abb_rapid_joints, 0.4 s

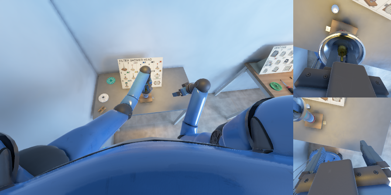R joints 22 1 129 18 -109 -33, 458 -299 275, 41 15 -90, 34 -94 0, 94. L joints -29 37 59 0 -96 36, 581 -58 170, 0 0 -100, 13 -99 0, 25. Torso joints 797. Base. Camera 96 -7 905, 48 -6 -88, -12 -99 0
T_ROB_R: MoveAbsJ [22.2,0.8,129.4,18.2,-109.4,-33.0], vmax, fine, tool0;
T_ROB_R: g_MoveTo 94.0;
T_ROB_L: MoveAbsJ [-28.7,37.5,58.7,0.0,-96.0,36.3], vmax, fine, tool0;
T_ROB_L: g_MoveTo 24.5;
Set_torso [797.2];
Set_base [0.0,0.0,0.0];

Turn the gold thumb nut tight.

T_ROB_R: MoveAbsJ [22.4,0.7,129.5,18.3,-109.4,-33.1], vmax, fine, tool0;
T_ROB_L: MoveAbsJ [-28.8,37.5,58.9,0.1,-96.2,-17.8], vmax, fine, tool0;
T_ROB_L: g_MoveTo 14.6;
Set_base [0.2,-0.1,0.0];
